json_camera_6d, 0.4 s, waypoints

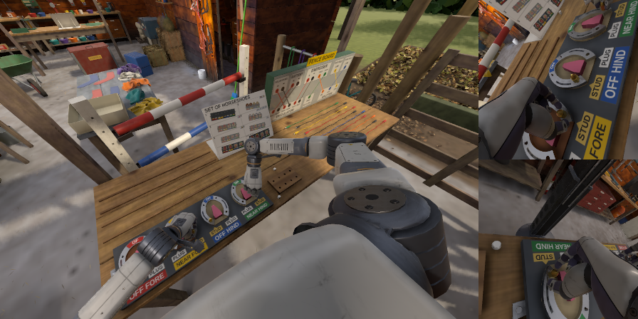R 75 150 751, -1 67 75, -5 74 -67, 11, tips 15 28 125, 15 65 126, 7 43 74, -10 40 66, -22 40 59. L -185 283 633, 1 67 74, -13 74 -66, 11, tips 15 -28 125, 15 -65 125, 6 -43 74, -10 -40 66, -22 -39 60. Base. Camera 1573, 0 -67 -75
{"right": {"position": [0.075, 0.150, 0.751], "rotation": [0.999, 0.042, -0.024, -0.047, 0.745, -0.666], "gripper": 0.011, "thumb": [0.015, 0.028, 0.125], "index": [0.015, 0.065, 0.126], "middle": [0.007, 0.043, 0.074], "ring": [-0.010, 0.040, 0.066], "little": [-0.022, 0.040, 0.059]}, "left": {"position": [-0.185, 0.283, 0.633], "rotation": [0.992, 0.088, -0.094, -0.128, 0.738, -0.663], "gripper": 0.011, "thumb": [0.015, -0.028, 0.125], "index": [0.015, -0.065, 0.125], "middle": [0.006, -0.043, 0.074], "ring": [-0.010, -0.040, 0.066], "little": [-0.022, -0.039, 0.060]}, "base": [0.000, 0.000, 0.000]}

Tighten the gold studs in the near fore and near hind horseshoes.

{"right": {"position": [0.076, 0.150, 0.752], "rotation": [0.620, -0.587, 0.520, 0.784, 0.465, -0.410], "gripper": 0.003, "thumb": [0.015, 0.034, 0.125], "index": [0.016, 0.058, 0.126], "middle": [0.007, 0.043, 0.074], "ring": [-0.010, 0.040, 0.066], "little": [-0.021, 0.040, 0.059]}, "left": {"position": [-0.186, 0.284, 0.633], "rotation": [0.699, -0.536, 0.473, 0.715, 0.521, -0.466], "gripper": 0.005, "thumb": [0.015, -0.034, 0.125], "index": [0.015, -0.062, 0.126], "middle": [0.006, -0.043, 0.074], "ring": [-0.010, -0.040, 0.066], "little": [-0.021, -0.039, 0.060]}, "base": [0.000, 0.000, 0.000]}
